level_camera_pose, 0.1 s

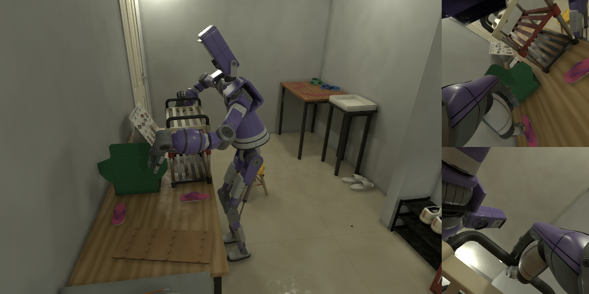R -255 513 1818, 18 -11 -98, 7 -99 12, 17, tips 15 29 124, 20 61 126, 4 60 126, -13 58 121. L -315 654 1127, -33 94 -8, 24 0 -97, 33, tips 15 -23 124, 21 -71 126, 4 -71 126, -12 -72 122. Base. Camera 955, -1 43 90, 100 1 0
R436628704518489402507401512017t500500500i500500500m500500500r500500500 L421663532467594492524500403033t500500500i500500500m500500500r500500500 B500500500

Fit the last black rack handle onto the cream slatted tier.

R436628704518490402507401512019t500499500i500502500m500502500r500503500
